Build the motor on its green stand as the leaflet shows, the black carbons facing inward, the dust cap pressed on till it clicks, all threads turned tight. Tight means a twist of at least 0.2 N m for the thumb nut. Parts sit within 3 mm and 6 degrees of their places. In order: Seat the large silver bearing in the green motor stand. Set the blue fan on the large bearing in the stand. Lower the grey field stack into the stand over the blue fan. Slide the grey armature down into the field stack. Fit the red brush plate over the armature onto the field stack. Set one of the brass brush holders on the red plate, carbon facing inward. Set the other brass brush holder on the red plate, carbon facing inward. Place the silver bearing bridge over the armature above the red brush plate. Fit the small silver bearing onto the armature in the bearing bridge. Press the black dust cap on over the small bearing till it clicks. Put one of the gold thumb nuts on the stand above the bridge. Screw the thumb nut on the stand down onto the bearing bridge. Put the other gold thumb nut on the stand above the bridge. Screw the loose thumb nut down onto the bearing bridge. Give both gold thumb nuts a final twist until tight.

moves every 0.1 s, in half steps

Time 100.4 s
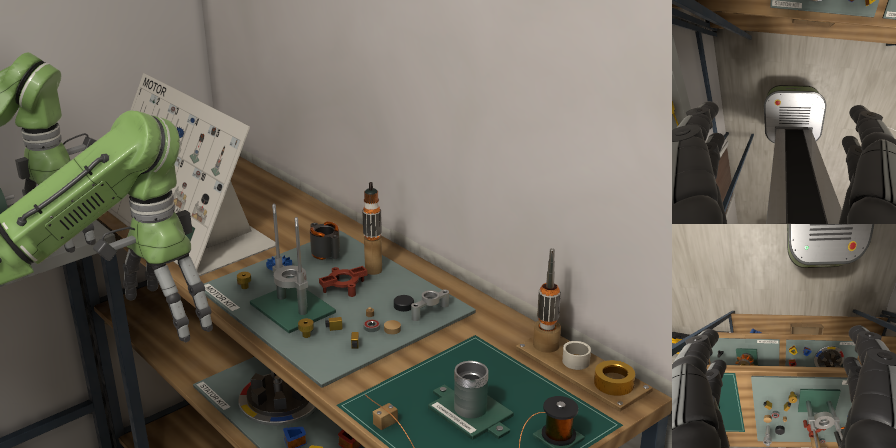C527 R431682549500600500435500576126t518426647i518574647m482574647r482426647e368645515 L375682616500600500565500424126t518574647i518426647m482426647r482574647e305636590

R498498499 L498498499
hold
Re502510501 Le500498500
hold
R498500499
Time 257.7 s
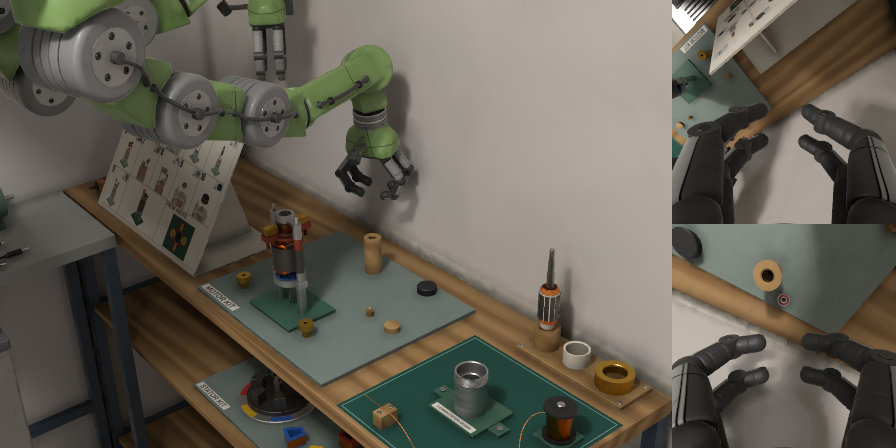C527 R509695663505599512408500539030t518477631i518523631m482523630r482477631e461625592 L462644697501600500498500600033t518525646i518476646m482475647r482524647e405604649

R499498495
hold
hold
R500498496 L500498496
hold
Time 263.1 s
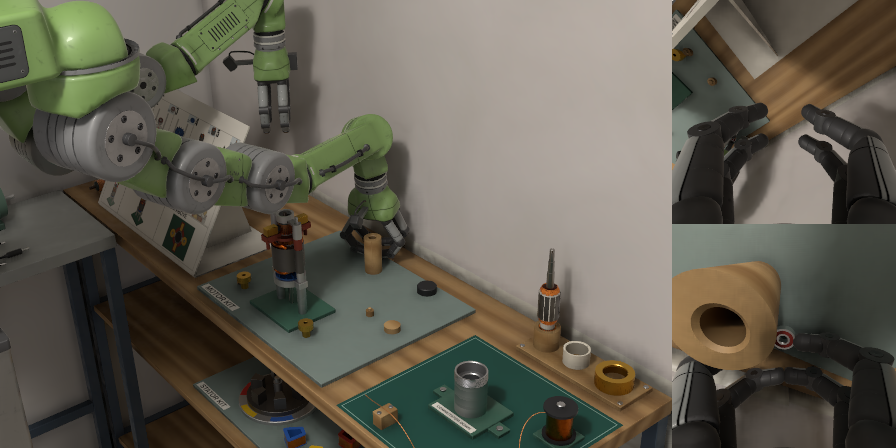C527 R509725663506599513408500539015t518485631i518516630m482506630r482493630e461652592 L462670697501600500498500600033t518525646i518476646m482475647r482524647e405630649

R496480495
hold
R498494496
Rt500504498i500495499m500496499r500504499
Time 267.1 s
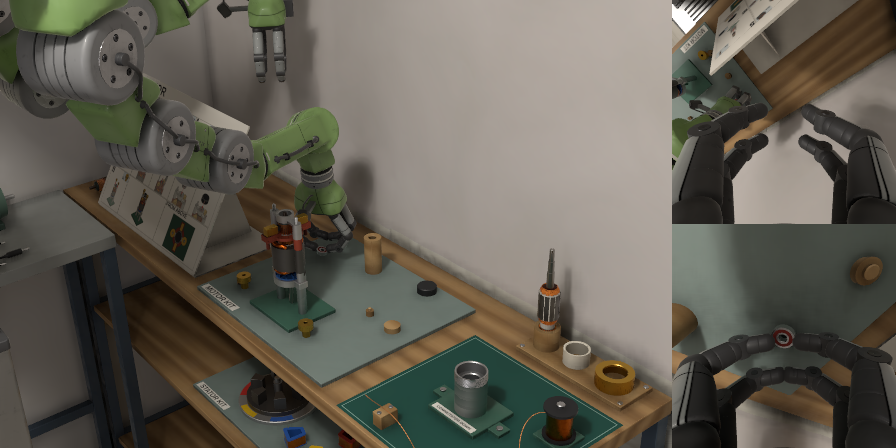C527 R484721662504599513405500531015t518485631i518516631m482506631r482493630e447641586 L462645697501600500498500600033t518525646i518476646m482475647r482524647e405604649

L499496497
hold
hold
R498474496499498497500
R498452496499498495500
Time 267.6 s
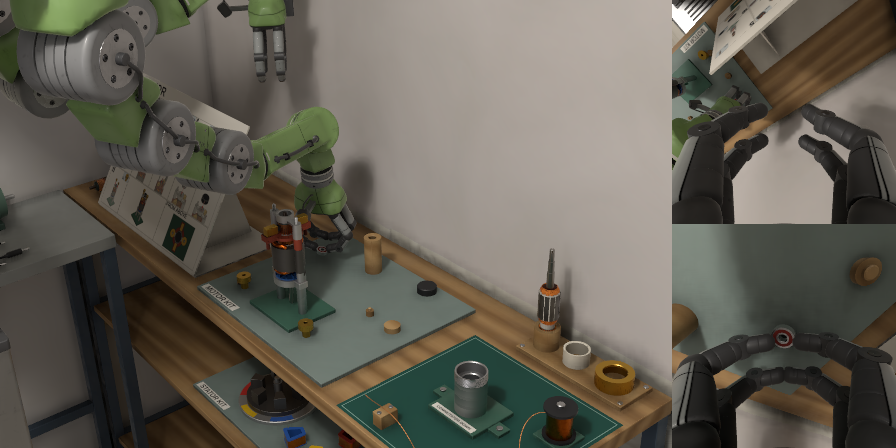C527 R484720662505599513405500531015t518485631i518516631m482506631r482493630e447642586 L462645697501600500498500600033t518525646i518476646m482475647r482524647e405604649

R498434499499500495500
R498430496499500495500
R498426496499500495500
R496430491499500495500
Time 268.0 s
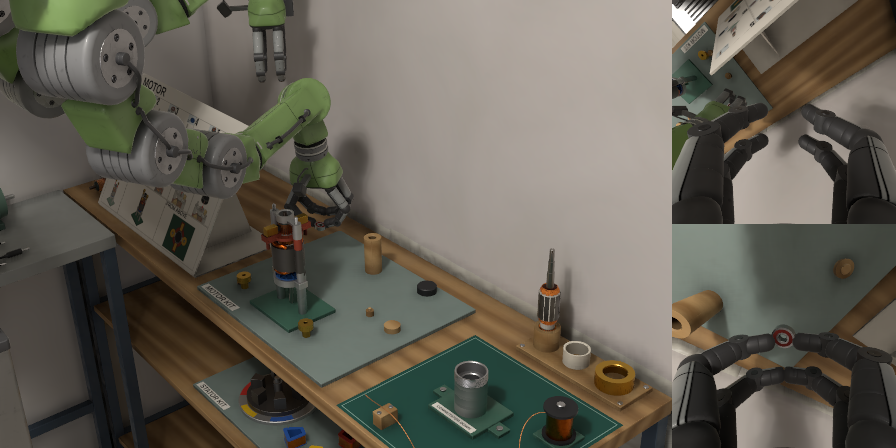C527 R484706662509599512405505531015t518485631i518516631m482506631r482493630e444642584 L462644697501600500498500600033t518525646i518476646m482475647r482524647e405604649

R494430483498500496500
R491434472496500495500
R489442461497500493500
R484450449
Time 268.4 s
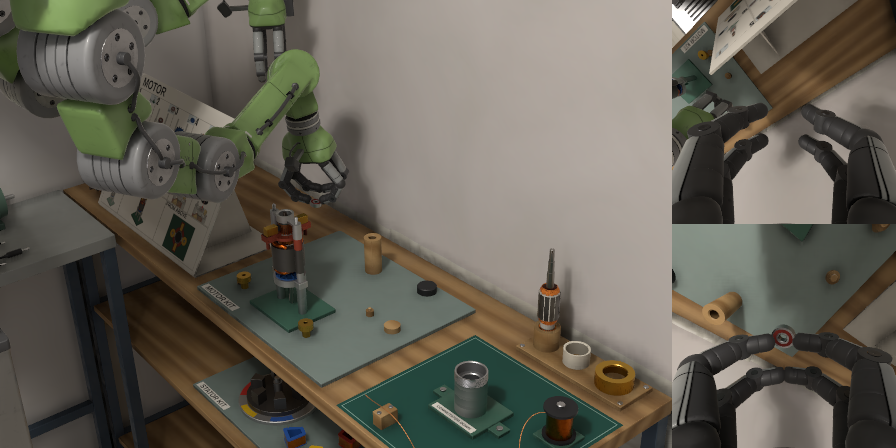C527 R483693657513598511405509531015t518485631i518516631m482506631r482493630e442642580 L462644697501600500498500600033t518525646i518476646m482475647r482524647e405604649

R481456442498500496500
R482460440496500495500
R483464439496500495500
R483464439496500495500
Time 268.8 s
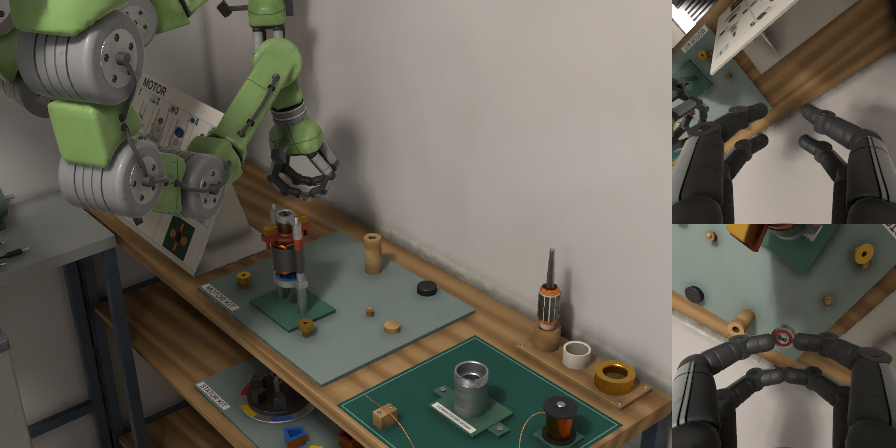C527 R479684645516598510406513530015t518485631i518516631m482506631r482493630e437645571 L462644697501600500498500600033t518525646i518476646m482475647r482524647e405604649

R482464440496500495500
R480462439497500493500
R481464438
R481464438496500495500
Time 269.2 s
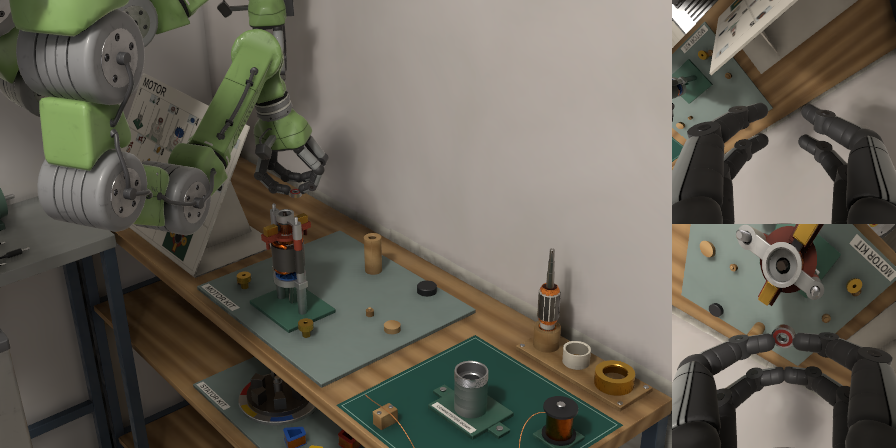C527 R475676633520597510406516530015t518485631i518516631m482506631r482493630e433645562 L462644697501600500498500600033t518525646i518476646m482475647r482524647e405604649

R481468438496500495500
R482474440496500495500
R487502455
R491526472
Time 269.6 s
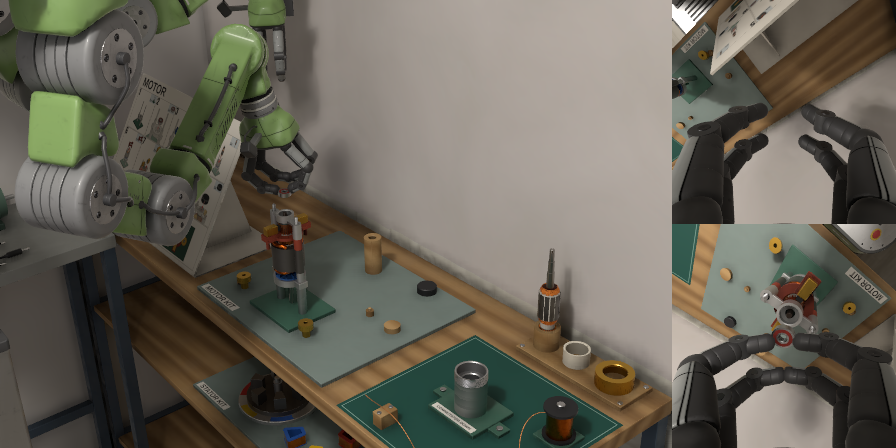C527 R472672621523597508407520530015t518485631i518516631m482506631r482493630e429645553 L462644697501600500498500600033t518525646i518476646m482475647r482524647e405604649

R497528486
hold
Re502512504
hold
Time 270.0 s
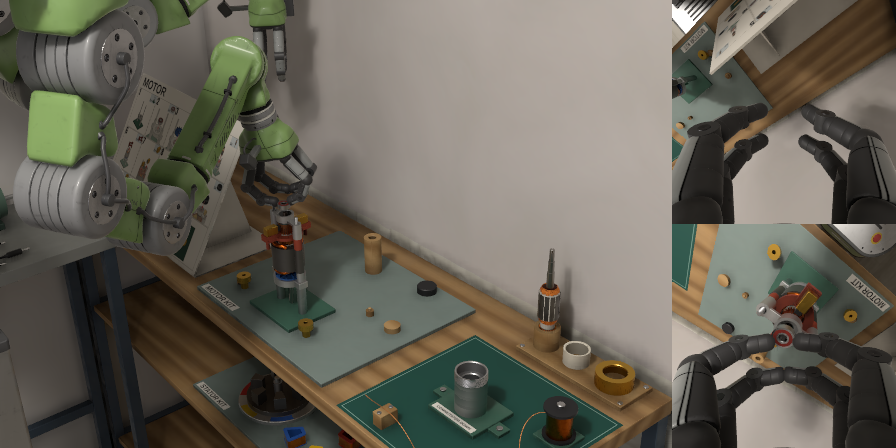C527 R472675620523597507407520530015t518485631i518516631m482506631r482493630e428647552 L462644697501600500498500600033t518525646i518476646m482475647r482524647e405604649

hold
hold
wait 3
R498500499
hold
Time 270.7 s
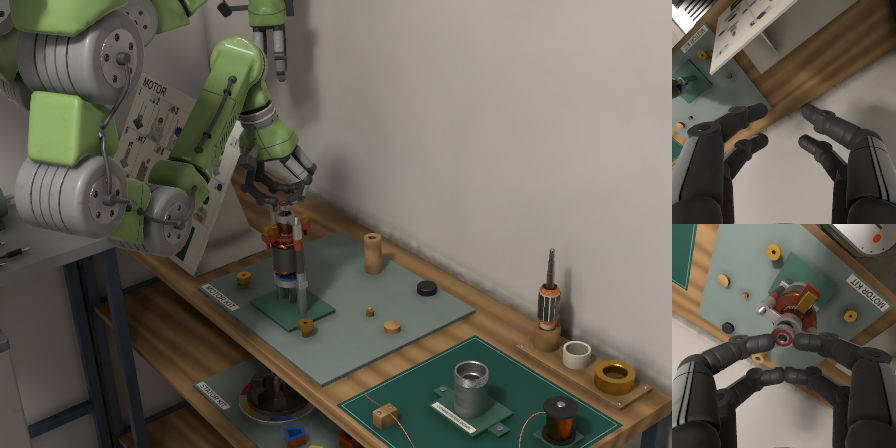C527 R472676620523597507407520530015t518485631i518516631m482506631r482493630e428647552 L462644697501600500498500600033t518525646i518476646m482475647r482524647e405604649

hold
hold
R500502500
R502506501
R500508500
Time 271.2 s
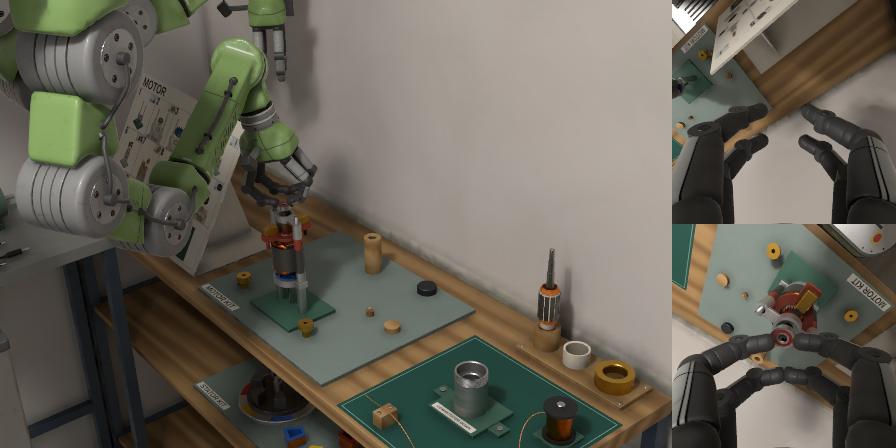C527 R472676620523597507407520530015t518485631i518516631m482506631r482493630e428648552 L462644697501600500498500600033t518525646i518476646m482475647r482524647e405604649

R498508499
hold
hold
hold
R499500497501500498500
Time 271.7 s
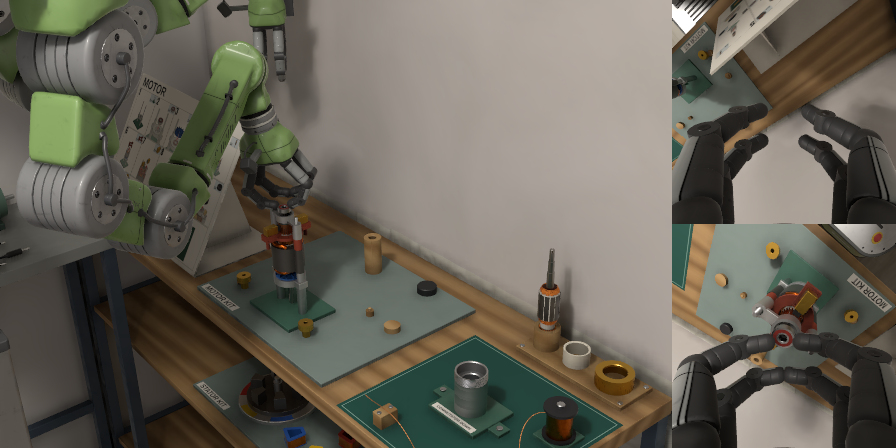C527 R472677621523597507407520530015t518485631i518516631m482506631r482493630e428648552 L462644697501600500498500600033t518525646i518476646m482475647r482524647e405604649

hold
R499502497
R501504498
hold
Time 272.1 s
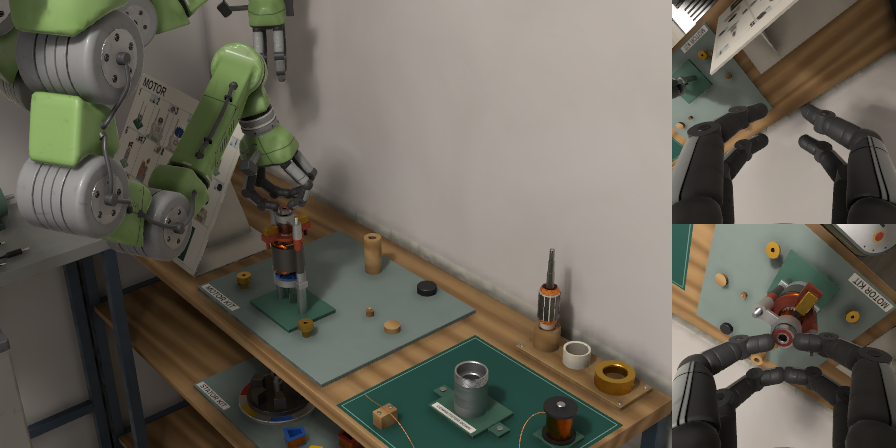C527 R472678620524597508407520530015t518485631i518516631m482506631r482493630e428649552 L462644697501600500498500600033t518525646i518476646m482475647r482524647e405604649

R498502499
hold
hold
hold
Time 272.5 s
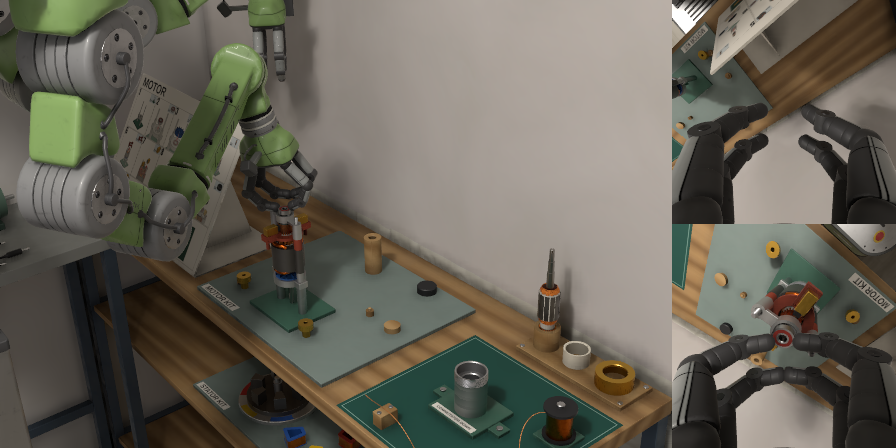C527 R472678621524597507407521530015t518485631i518516631m482506631r482493630e428649552 L462644697501600500498500600033t518525646i518476646m482475647r482524647e405604649

Rt500502499i500498499m500498499r500502499
Rt500501500i500499500m500499500r500501500
Rt500499500i500501500m500501500r500499500
Rt500498500i500502500m500502500r500498500
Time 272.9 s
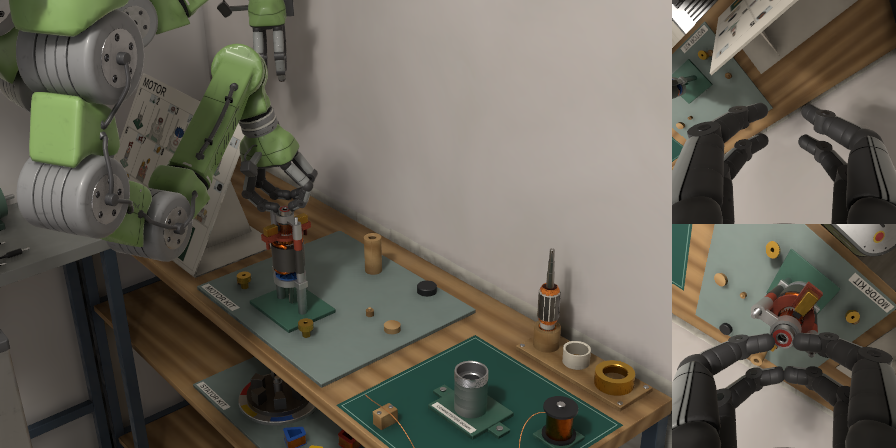C527 R472679621524597507407520530016t518484631i518516631m482507631r482492631e428649552 L462644697501600500498500600033t518525646i518476646m482475647r482524647e405604649

R499498497t500497500i500503500m500503500r500497500
Rt500496500i500504500m500503500r500497500
Rt500493500i500508500m500512500r500487500
Rm500514500r500487500
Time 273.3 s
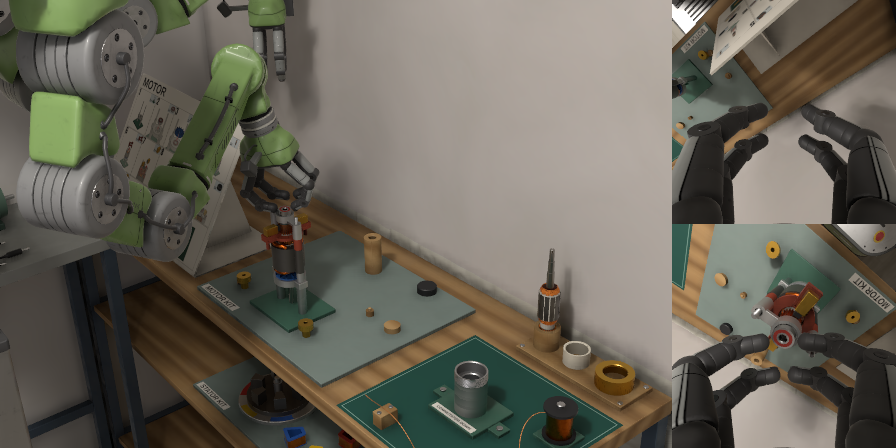C527 R472678621524597507407520530024t518480631i518520631m482511631r482488631e428649551 L462644697501600500498500600033t518525646i518476646m482475647r482524647e405604649

Rt500497500i500504500
Ri500499500
hold
hold
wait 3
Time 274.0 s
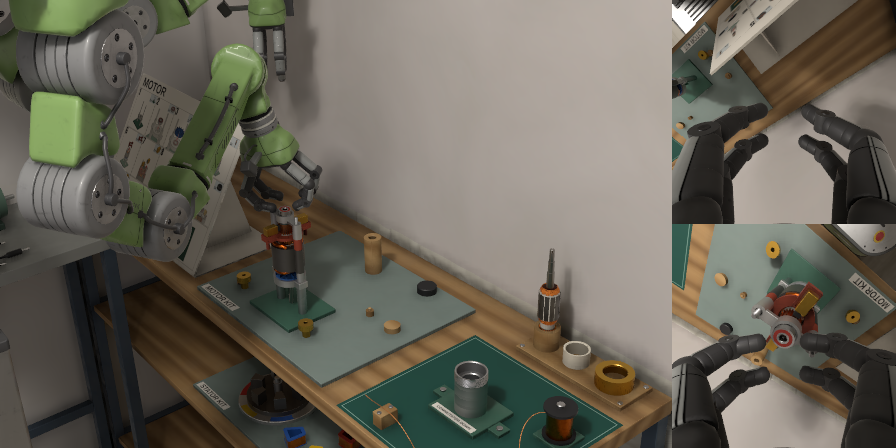C527 R472678621524597507407520530029t518477631i518522631m482523631r482478631e428649551 L462644697501600500498500600033t518525646i518476646m482475647r482524647e405604649

hold
R498496499
R498492499
R499490497498500508500
R500494496495500520500
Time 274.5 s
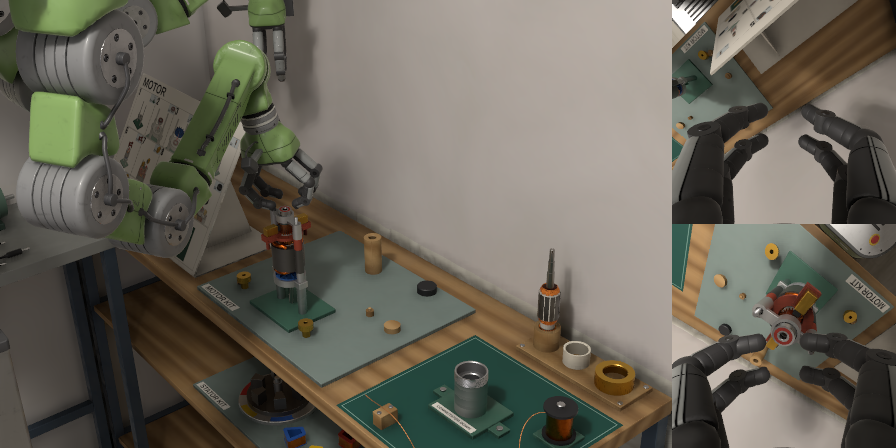C527 R472677620520598506406517530029t518477631i518522631m482523631r482478631e429648552 L462644697501600500498500600033t518525646i518476646m482475647r482524647e405604649

R502496497493502528500
R501498498491502532500
R501498498492502525500
R499498497
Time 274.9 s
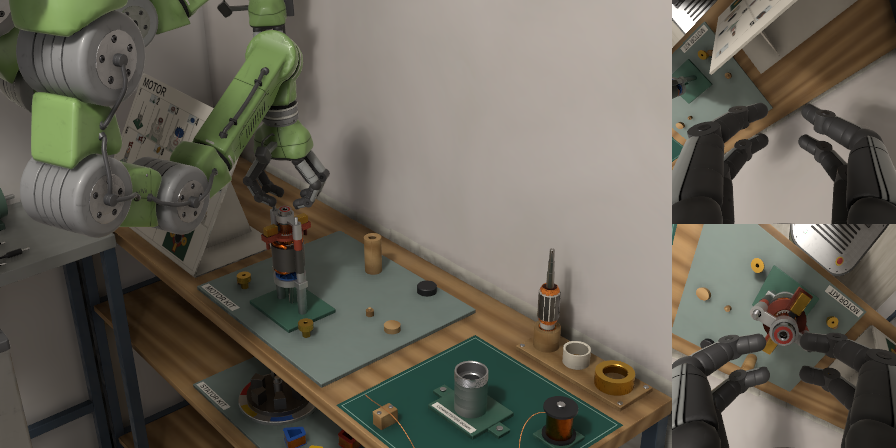C527 R472677620501600500405501531029t518477631i518522631m482523631r482478631e434642557 L462644697501600500498500600033t518525646i518476646m482475647r482524647e405604649

R498498496498500503500
R498498496
hold
hold
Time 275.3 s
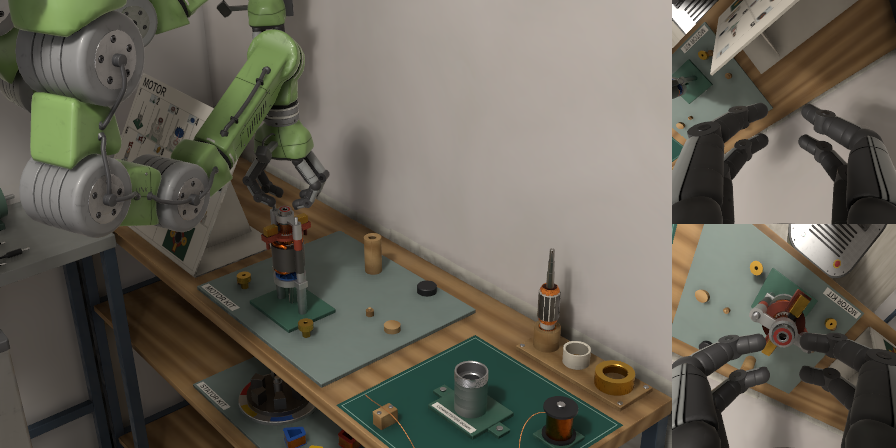C527 R471677620500600500405500530029t518477631i518522631m482523631r482478631e434641557 L462644697501600500498500600033t518525646i518476646m482475647r482524647e405604649

R498500499t500508500i500495500m500494500r500505500e501496498
R498502499e501496498
Ri500495500r500505500e501498498
R498502496t500503499i500495499m500494499r500505499
